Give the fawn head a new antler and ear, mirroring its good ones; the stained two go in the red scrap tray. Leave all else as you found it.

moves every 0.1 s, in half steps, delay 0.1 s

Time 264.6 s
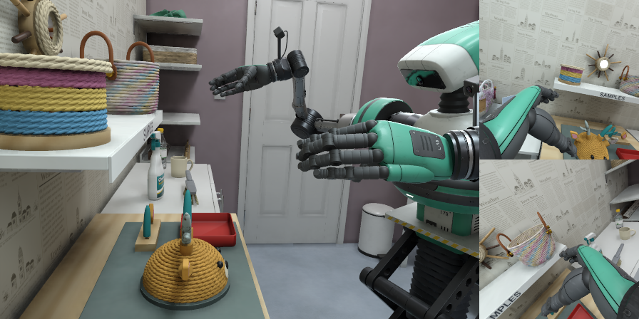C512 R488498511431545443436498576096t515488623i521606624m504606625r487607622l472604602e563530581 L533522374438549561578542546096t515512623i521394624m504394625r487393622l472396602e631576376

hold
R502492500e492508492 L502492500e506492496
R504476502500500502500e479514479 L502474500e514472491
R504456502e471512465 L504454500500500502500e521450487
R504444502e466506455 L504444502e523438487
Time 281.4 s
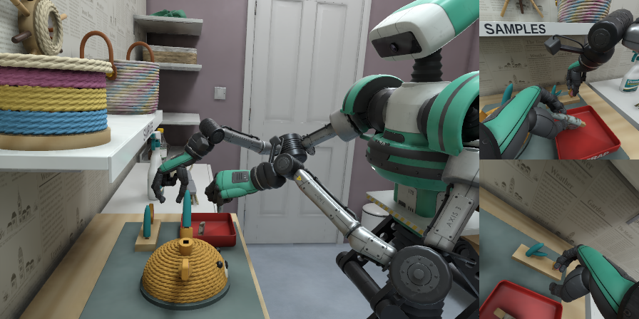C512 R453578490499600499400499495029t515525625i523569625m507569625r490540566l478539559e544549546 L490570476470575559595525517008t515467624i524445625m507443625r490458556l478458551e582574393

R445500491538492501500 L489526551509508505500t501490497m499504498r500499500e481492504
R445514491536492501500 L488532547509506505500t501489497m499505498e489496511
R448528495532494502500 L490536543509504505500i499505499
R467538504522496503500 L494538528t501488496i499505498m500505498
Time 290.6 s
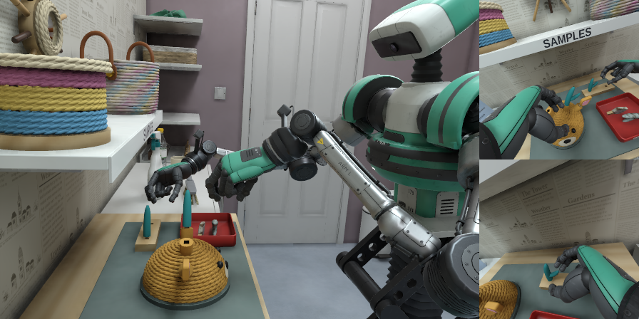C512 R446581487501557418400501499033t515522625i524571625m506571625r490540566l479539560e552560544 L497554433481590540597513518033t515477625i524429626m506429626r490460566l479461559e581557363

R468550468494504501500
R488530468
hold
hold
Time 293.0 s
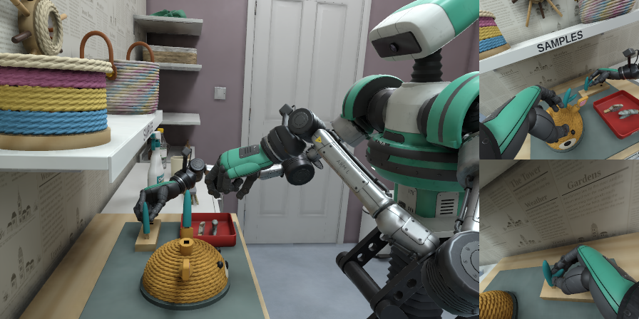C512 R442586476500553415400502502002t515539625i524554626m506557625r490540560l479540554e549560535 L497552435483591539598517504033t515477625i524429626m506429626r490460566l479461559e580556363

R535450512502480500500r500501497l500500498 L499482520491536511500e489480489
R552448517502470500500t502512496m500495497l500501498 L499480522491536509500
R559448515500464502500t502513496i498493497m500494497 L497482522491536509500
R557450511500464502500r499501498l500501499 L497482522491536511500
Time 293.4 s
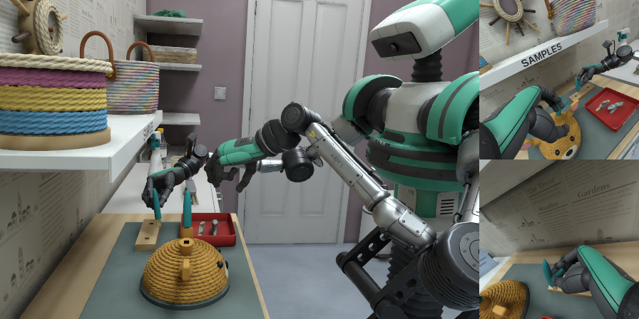C512 R451576479514554417401502484001t515539625i524554626m506557625r491541558l479540552e550559542 L497548439486592536595523477033t515477625i524429626m506429626r490460566l479461559e577552361

R554456507502464502500l500501499 L497482520491536511500
R550462500502464500500r499501499 L499484520491536511500
R547468492500462500500 L499486522491536511500
R546476486500464500500 L499486524491536511500
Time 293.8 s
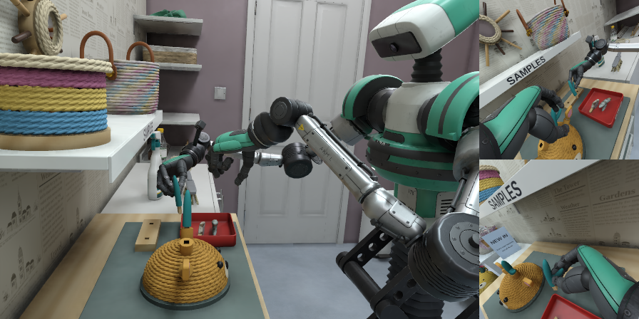C512 R461569480531555422407501463001t515539625i524554626m506557625r490542556l478541551e550557544 L496546443487593533585527456033t515477625i524429626m506429626r490460566l479461559e574550362

R543482479502464502500 L497488526491536509500
R541486475502464502500 L497490526491536509500
R538488473502464500500 L499492526491536511500
R538490471502466500500 L499496526491536511500
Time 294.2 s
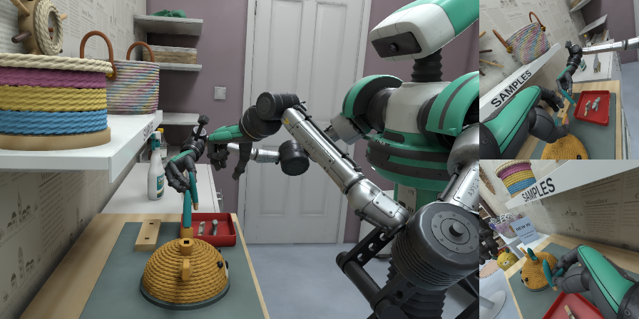C512 R471565476549556433419500441001t515539625i524554626m506557625r490542556l478541551e547555543 L496544448489595530569529434033t515477625i524429626m506429626r490460566l479461559e569547364

R537492466502466502500 L498498528489536511500
R537496464502466502500 L498500530489536511500
R535496462502464500500 L498502532491536511500
R535496464502464500500 L498504530491536509500
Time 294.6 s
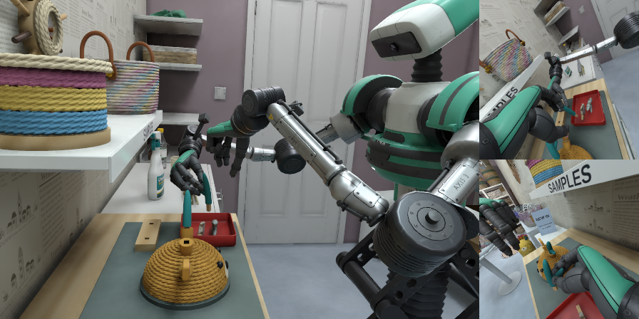C512 R480564469565557449438501422001t515539625i524554626m506557625r490542556l478541551e541551536 L495544454488596525545527415033t515477625i524429626m506429626r490460566l479461559e562545370

R535496462502466500500 L498504530491536509500
R537498462502466502500 L498506528491532509500
R537496462502466502500 L499504524493528509500
R530496472500474500500 L500502516495518505500
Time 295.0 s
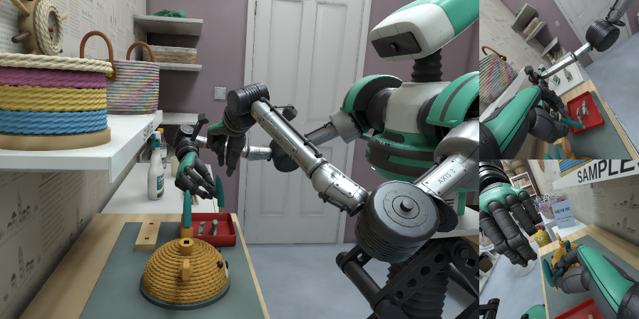C512 R487563462574558467459501409001t515539625i524554626m506557625r490542556l478541551e537548528 L495545460488597521522524405033t515477625i524429626m506429626r490460566l479461559e557543375

R516498484500486500500 L501500508498508502500
hold
hold
hold
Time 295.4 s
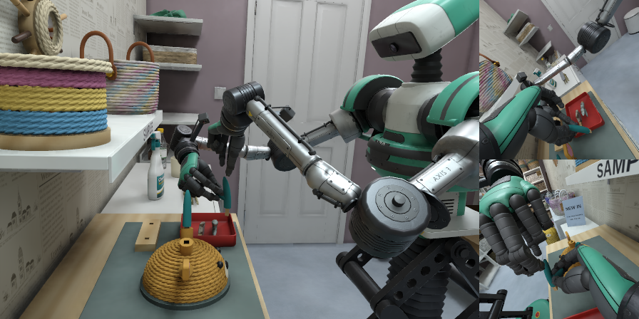C512 R489563460576558472465501406001t515539625i524554626m506557625r490542556l478541551e537547526 L495545461488597521518523404033t515477625i524429626m506429626r490460566l479461559e556542376

hold
hold
R500502500
hold
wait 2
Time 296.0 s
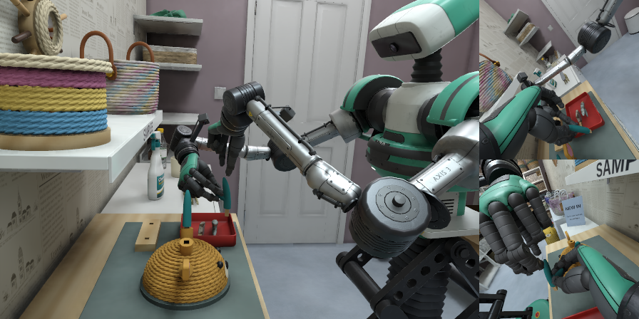C512 R489564460576558472465501406001t515539625i524554626m506557625r490542556l478541551e537547526 L495545461488597521518523404033t515477625i524429626m506429626r490460566l479461559e556542376

L501508492508500503500
L502516486518498504500
L501520480522498505500
L502520482522498503500
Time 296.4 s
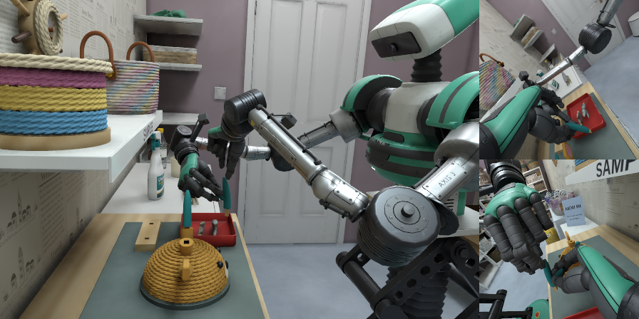C512 R489564460576558472465501406001t515539625i524554626m506557625r490542556l478541551e537547526 L495547459485594530519532407033t515477625i524429626m506428626r490460566l479461559e561547374

L501530492514500502500
L500538502t500495500i500504500m500504500
L499534506500500500500t500493500i500506500m500506500
L499524506t500493500i500506500m500506500
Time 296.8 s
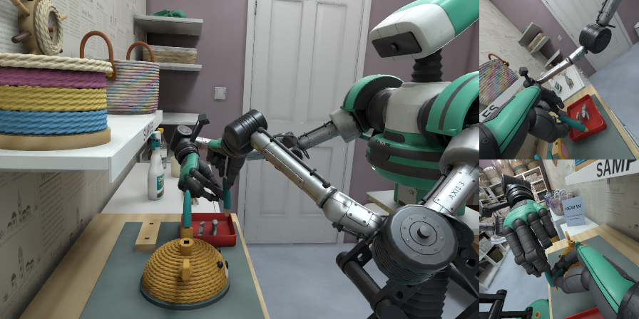C512 R489564460576558472465501406001t515539625i524554626m506557625r490542556l478541551e537547526 L495554458484592536519538409026t515473625i524432626m506432626r490460566l479461559e565552373

L499516504t500494500i500506500m500506500
Lt500494500i500506500m500506500
Rt503513495i499495498r500501499l500501500 L500504500t500500499i500506500m500506500
Li500506499m500506499
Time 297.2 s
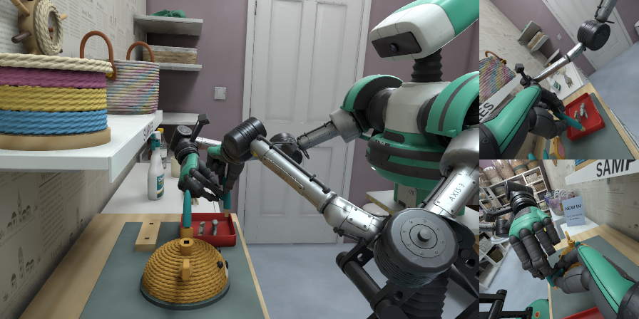C512 R489564460576558472465501406001t515539625i524553625m506557625r490542556l478541551e537547526 L495556459485592536519538409013t515468625i524440626m506440626r490460566l479461559e565553373

Li500506500m500506500
Lt500501500i500506500m500506500
Li500505500m500505500
L502498500t500498500i499501499m500501499
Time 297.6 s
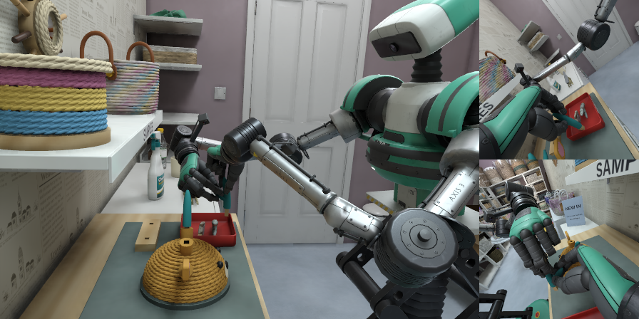C512 R489564460576558472465501406001t515539624i524554626m506557625r490543556l478542551e537547526 L495556459484592536519538409009t515470624i524446626m506446626r490460566l479461559e565553373

Lt501493498i499502498m500501498r500499499l500500499
Lt501491498m500502498r500500497l501500497
Rt501510497i499495498m500496498 Li499503499
Rt500503499i500498499m500499499 Li499504499m500504498r500500497l501499497
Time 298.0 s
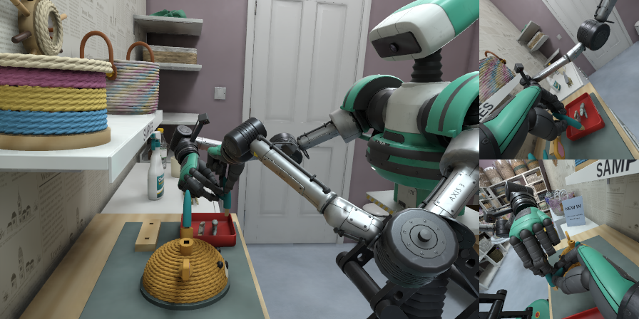C512 R489564460576558472465501406000t516540624i524554625m506556625r490543556l478542551e537547526 L495556459485592535519538409007t515468624i524446625m506446625r490460563l479461557e566553373

Rt500499500i500501500m500501500 Lt501493498r500500497
Rt500498500i500502500m500502500 Li499505499l500500498
Rt500498500i499502500m500502500 Lr500500497l500500498
Rt500498500i500502500m500503500
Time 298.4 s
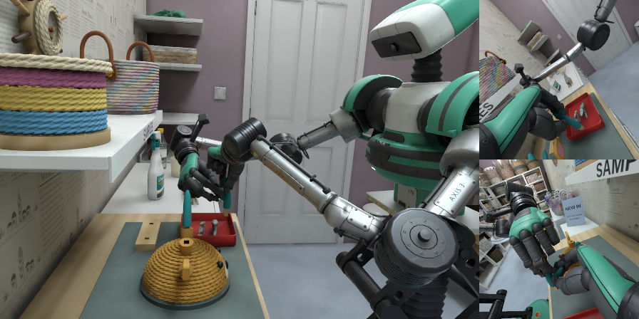C512 R489564460576558472465501406004t515538625i525556626m506558625r490543556l478542551e537547526 L495556459485592535519538409006t515468624i524446625m507446625r490460560l479460555e566553373

Rt500494500i500507500m500506500r500499501l500499501 Lm499503499r500499497l500499498
Rt500493500i500509500m500507501r500499502l500500503
Ri499508500m500504501r500498506l500499504
Ri499502500m500501500r500499504l501498506 Li499504498r500499499l500499499
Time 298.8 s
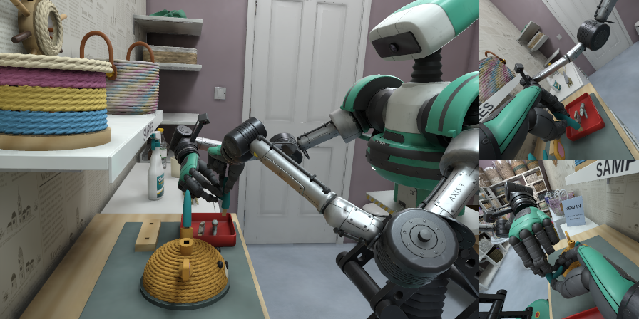C512 R489564460576558472465501406019t515531625i524565625m506565625r490541559l478542554e537547526 L495556459485592536519538409006t515468624i524447626m506447625r490459557l479459552e566553373

R500498500t500498500i500501500 L500500500
R494496501t500493500i500505500m500506500r500498503l501500502
R485492506500502500500t500489500i500509500m500510500r500498503l501500502 L500498498500498500500m500502500r499498499
R470484516501514508500r500499503 L499494492500490498500
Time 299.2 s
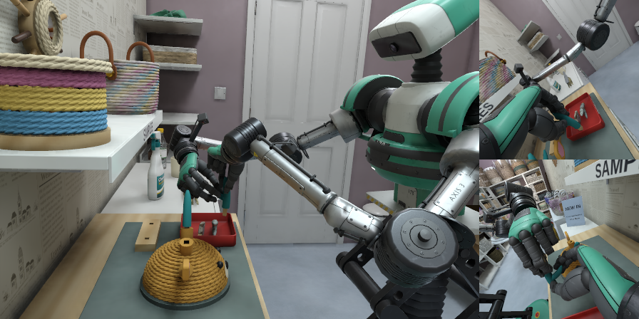C512 R488563460576558471464501407031t515524625i524570625m506570625r490539563l478540558e536546526 L495556459484592535519538410006t515468624i524446625m506447625r490458557l478459551e566553373

R461478525504526515500 L498490486502482496500
R470480532506534519500r500501501l500499501e519514557 L499484478503472492500
R486488530505534521500r500501501e532526567 L499482474503466490500
R498494530505534521500r500501501 L500480470503462490500
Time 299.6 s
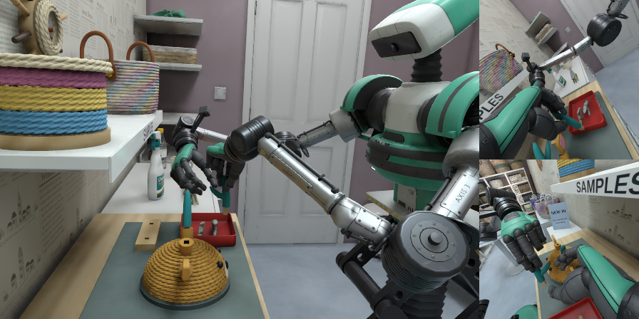C512 R481560466561568459446499416040t515519625i524574625m506575625r490540565l478539560e539548536 L494553455483592534537538415006t515468624i524446625m506447626r490457556l478459551e569552369

R503496527504534519500 L498480469503462492500
R505498527504534519500 L496478469503462492500
R505500527504534519500 L496480469503462490500t500491498i499505498m500503498
R505498527503534521500 L498480469503462490500t500493498m500502498
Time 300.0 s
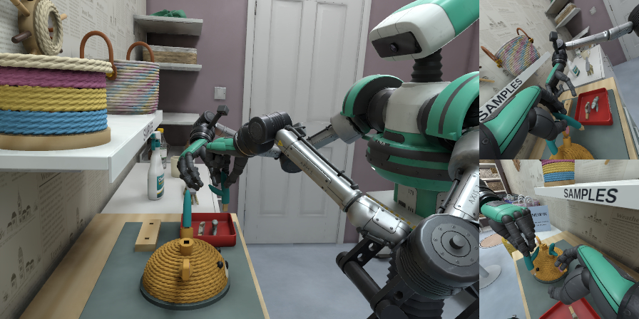C512 R480560471540577449427492432040t515519625i524574625m506575625r490540566l478539560e549554548 L493549448480593531560537429006t515468624i524446625m506447625r490457556l478459551e572552365

R505498527504534519500 L498480469503462490500i499504499
R503498527506532519500 L496480469503460490500
R503500525506532519500 L496480469503460490500
R503500525506534519500 L494482469503462492500
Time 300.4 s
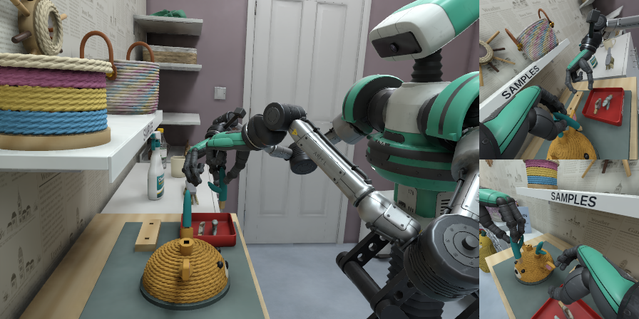C512 R480560477516582446415483450040t515519625i524574625m506575625r490540566l478539560e559557557 L493546442478593528579534449006t514468624i524446626m506446625r490457556l478459551e573551363

R505500525504534519500 L494484467503462492500
R505500525503534521500 L492486467503462490500
R503500521504530519500 L490488466503462490500
R502500512502520512500 L488492466503462490500
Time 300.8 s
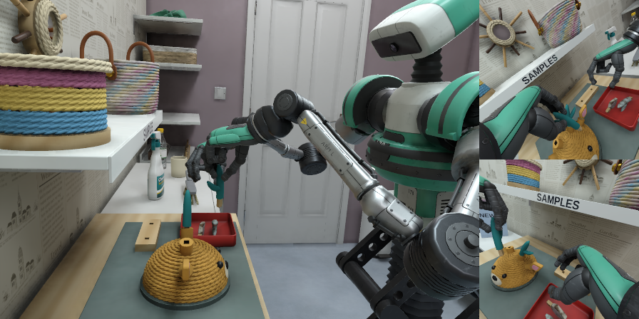C512 R480560481494584447409474469040t515519625i524574625m506575625r490540566l478539560e566558562 L491543436477594525591530470006t514468624i524446626m506446625r490457556l478459551e573550363

R499500504501508504500 L488494464503462490500
L487496462503462490500
R500500500 L485498462503462490500t501493498i498505498
L483500462503462490500
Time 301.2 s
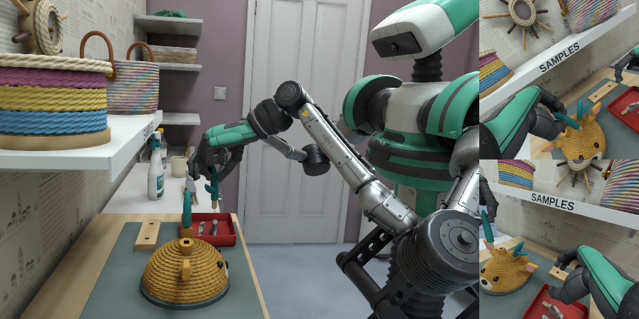C512 R479560482488585448408471474040t515519625i524574625m506575625r490540566l478539560e569560563 L488542427477595521597523500006t514468624i524446626m506446625r490457556l478459551e570549364

L481504459503462490500
L479508457503462490500
L477510457503462490500m500502500
L475512457501462490500
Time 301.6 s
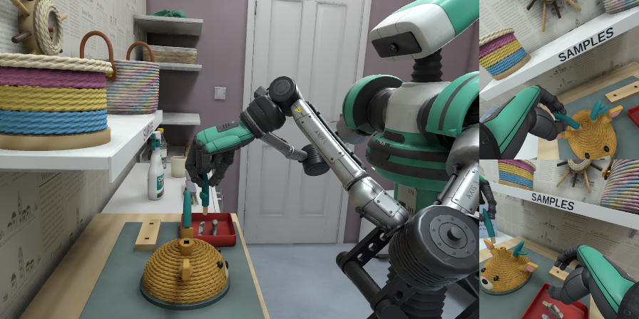C512 R479560483488585448408471474040t515519625i524574625m506575625r490540566l478539560e569560563 L484543418479596517595516527006t514468624i523446625m506447625r490457556l478459551e568548366

L475514457501462490500
L475520459503462492500
L478528463503464492500
L484534482501476494500
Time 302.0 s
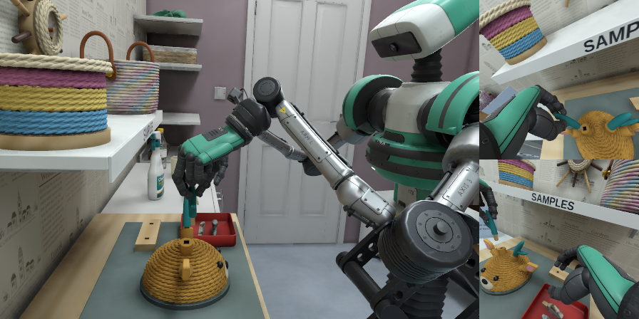C512 R479560483488585448408471474040t515519625i524574625m506575625r490540566l478539560e569560563 L478548410481597514586509551006t514468624i523446625m506447625r490457556l478459551e565548369

L492534499
L497524506
hold
hold
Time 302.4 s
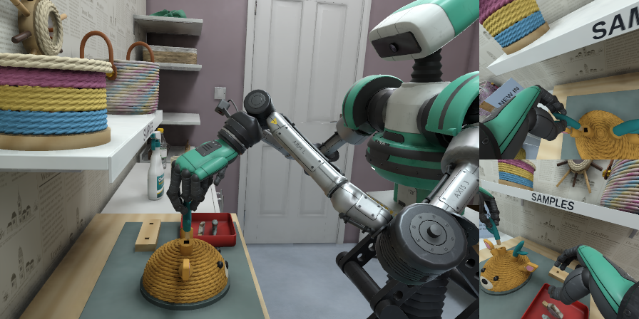C512 R479560483488585448408471474040t515519625i524574625m506575625r490540566l478539560e569560563 L477553410482597513583508555006t514468624i523446625m506447625r490457556l478459551e565550370

hold
L502504498505508509500e520504482
L504510499510514515500
L506512499
L504510502503504504500
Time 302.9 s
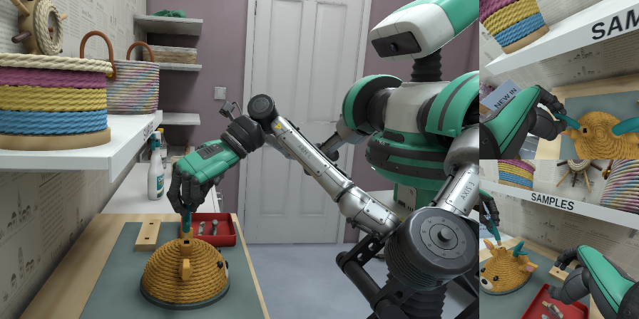C512 R479560483488585448408471474040t515519625i524574625m506575625r490540566l478539560e569559563 L478554410477595518586511550006t514468624i523446625m506447625r490457556l478459551e570551366

L499510504
L497514506
L499514506
L499514504
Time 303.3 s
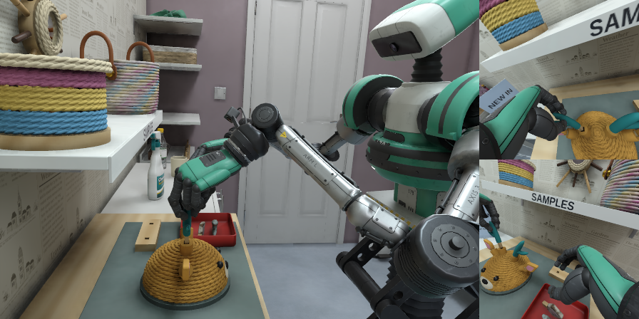C512 R479560483488585448408471474040t515519625i524574625m506575625r490540566l478539560e569559563 L478557411476595519586512550006t514468624i523446625m506447625r490457556l478459551e571553367

L499516504
L499518506
L501518508
L501516506
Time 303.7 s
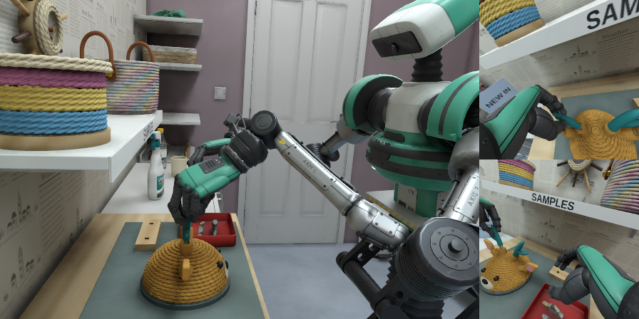C512 R479560483488585448408471474040t515519625i524574625m506575625r490540566l478539560e569559563 L477560412476595519586512550006t514468624i523446625m506447625r490457556l478459551e572554367

hold
L500504502
Lt502491498i499505498
Lt502490498i499506498m500503499
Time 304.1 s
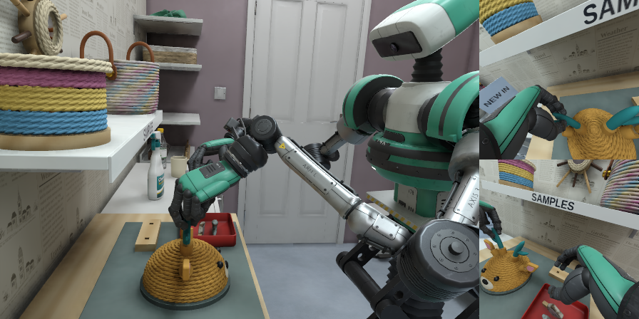C512 R480560483488585448408471474040t515519625i524574625m506575625r490540566l478539560e569559563 L478561412476595519586512550006t514467624i523446625m506447625r490457556l478459551e572554368

Lt502490497
Lt502493498i499505498
Lt500498499i499502499m500501499
Lt500501500i500499500m500499500
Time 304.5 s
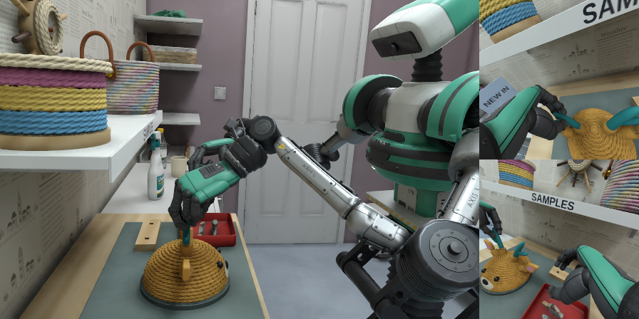C512 R480560483488585448408471474040t515519625i524574625m506575625r490540566l478539560e569559563 L477561412476595519586512550005t514467624i524446625m506446626r490457556l478459551e572554368

Lt500501500m500498500
Lt500502500i500498500m500498500
Lt500503500i500498500m500497500
Lt500506500i500493500m500492500r500501501l500501501
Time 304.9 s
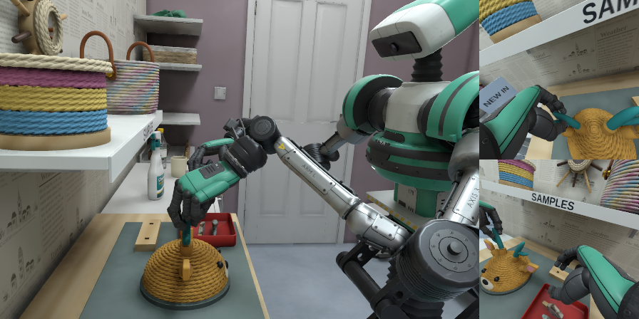C512 R479560483488585448408471474040t515519625i524574625m506575625r490540566l478539560e569559563 L477562413476595519586512550011t514470624i524444626m506444626r490457556l478459551e572554368

Lt501506500i500489499m500490499r500500503l500501504
Lt501503501i500492500m500493500r500501504l500501503
Lt501499500i500497500l501502503
Lt500501500i500496500m500496500r501503504l501502503
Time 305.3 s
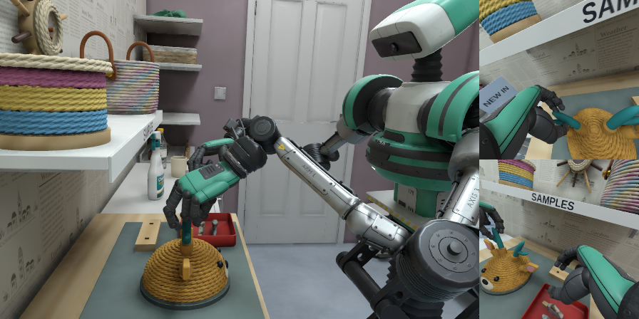C512 R479560483488585448408471474040t515519625i524574625m506575625r490540566l478539560e569559563 L477562412476595519586512550026t515475624i524434625m506435625r490458560l478460555e572554368

L501492496t500507500i500491500m500491500r500502504l501501503
L503480492t500512500i500487500m500487500
L509450479500502502500t500509500r500500502l501500502
L516428466502504502500r500500502l500500502
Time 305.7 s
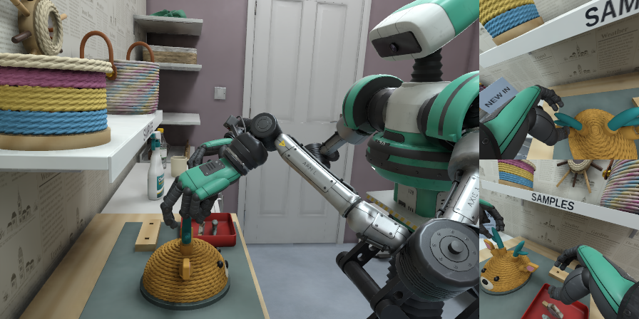C512 R479560483488585448408471474040t515519625i524574625m506575625r490540566l478539560e569559563 L478557411476595519586512549047t515484624i524422625m506422625r490460564l479461558e572553366

L537430446501510504500r500500502
L557450435503516506500e563480433
L570466426503520508500
L567472432503520508500
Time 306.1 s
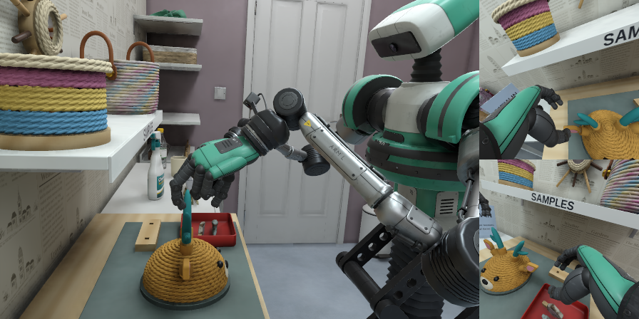C512 R479560483488585448408471474040t515519625i524574625m506575625r490540566l478539560e569560563 L488546398474594523590515541049t515485624i524421625m506421625r490460566l478461560e583549355

R500498500 L544482457503514504500
hold
L500500500
hold
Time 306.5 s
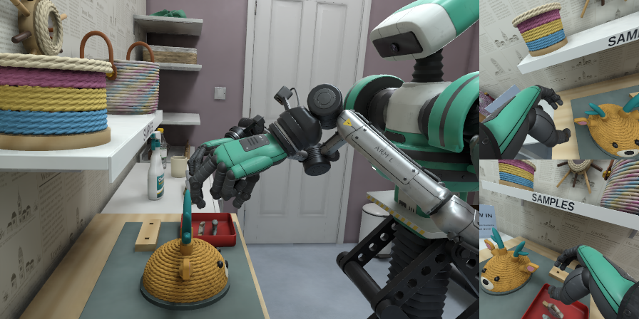C512 R480560483488585448408471474040t515519625i524574625m506575625r490540566l478539560e569559563 L494544393473593526592517536050t515485624i524421625m506421625r490460566l478461560e591547349

L500500500
hold
hold
L502498500
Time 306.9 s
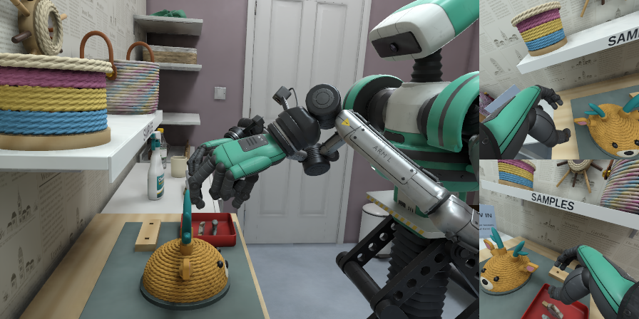C512 R479560483488585448408471474040t515519625i524574625m506575625r490540566l478539560e569559563 L493544393473593526592516536050t515485624i524421625m506421625r490460566l478461560e591547350

hold
hold
hold
hold
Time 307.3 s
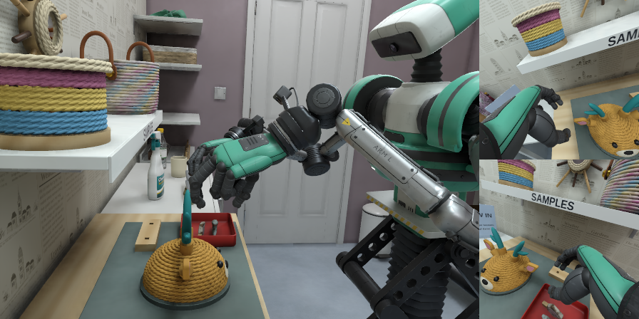C512 R479560483488585448408471474040t515519625i524574625m506575625r490540566l478539560e569559563 L494544393473593526592516536050t515485624i524421625m506421625r490460566l478461560e591547349

hold
hold
hold
hold
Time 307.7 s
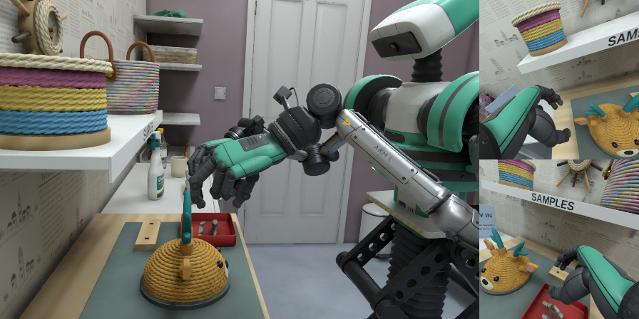C512 R479560483488585448408471474040t515519625i524574625m506575625r490540566l478539560e569559563 L494544393473593526592516536050t515485624i524421625m506421625r490460566l478461560e591547349

done
